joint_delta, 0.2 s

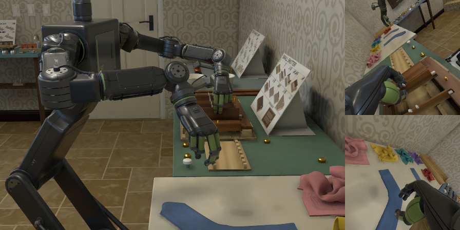R joints 74 64 -75 100 -133 82 -103, 537 -399 155, 0 0 -100, 77 -64 0, 32, tips 15 24 124, 24 70 125, 6 70 125, -10 40 67, -21 39 59. L joints 57 60 -64 92 107 -64 -55, 463 250 86, -3 -4 -100, -24 97 -3, 4, tips 14 -38 124, 23 -57 125, 6 -56 125, -10 -43 56, -22 -42 50. Torso joints 436. Base. Camera 737 -1396 588, -26 92 -30, 96 27 -2

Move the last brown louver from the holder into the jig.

R500500500500500500500501t500500500i500500500m500500500r500500500l499500500 L498497500493500500494496t500485495i498508497m499508497r500500500l500500500 B500500500
